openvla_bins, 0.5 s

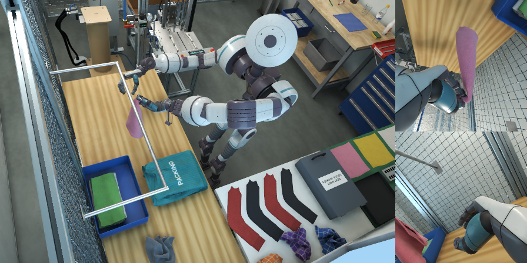R -444 -258 1813, -3 98 -21, -94 -10 -33, 35, tips 21 30 153, 30 85 154, 6 86 154. L -319 -175 1540, -90 -39 -19, 25 -9 -97, 0, tips 19 -51 152, 32 -64 155, 5 -57 153. Base. Camera 1669, 19 -54 -82

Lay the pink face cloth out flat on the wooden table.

145 163 107 76 149 114 75 128 128 128 128 128 128 128 128 128 128 128 128 128 128 128 0 128 128 128 128 128 128 128 128 128 128 128 128
